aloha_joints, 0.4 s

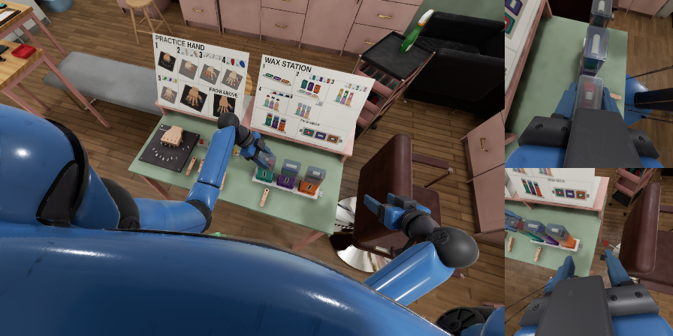R joints 32 -16 144 33 -98 -41, 396 -271 300, 62 25 -74, 37 -93 0, 59. L joints 3 10 91 41 -100 -85, 495 89 166, 0 -65 -76, -100 0 0, 45. Torso joints 797. Base. Camera 89 19 902, 43 14 -89, 31 -95 0
[0.045, 0.170, 1.595, 0.724, -1.749, -1.477, 0.48, 0.557, -0.283, 2.507, 0.575, -1.705, -0.708, 0.63, 0.797, 0.000, 0.000, 0.000]

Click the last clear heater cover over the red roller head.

[0.044, 0.174, 1.548, 0.715, -1.720, -1.500, 0.37, 0.543, -0.275, 2.502, 0.567, -1.705, -0.696, 0.63, 0.795, 0.000, 0.000, 0.000]
